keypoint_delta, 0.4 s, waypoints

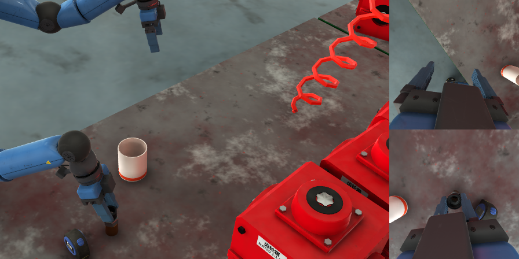R -145 1054 860, 34 94 -7, -19 0 -98, 34. L -61 897 1444, 22 98 -1, -4 0 -100, 94. Camera 1139, 5 66 75, 100 -7 0

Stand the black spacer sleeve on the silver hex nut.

R500507500504499517497499483 L500500500
